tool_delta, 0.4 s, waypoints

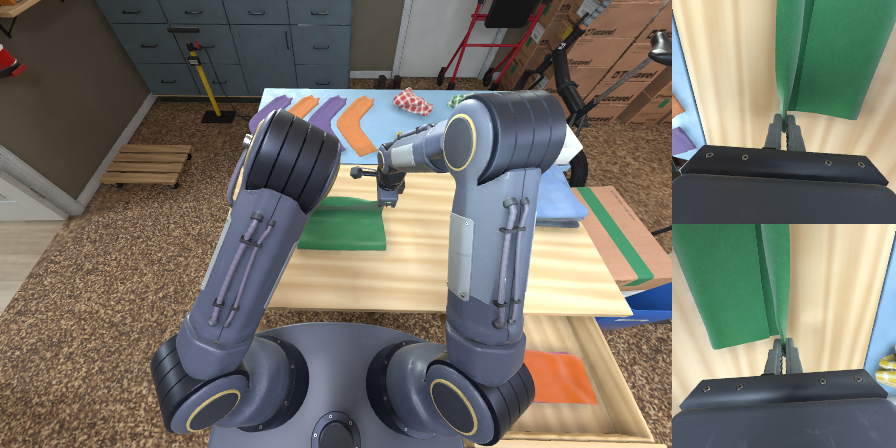R 136 641 491, 0 98 19, 3 -19 98, 4. L -105 641 496, 0 98 20, -3 20 -98, 6. Base. Camera 1528, 0 84 54, 100 0 0

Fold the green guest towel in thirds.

R499458496488500500496 L500542496512501500501 B500501500
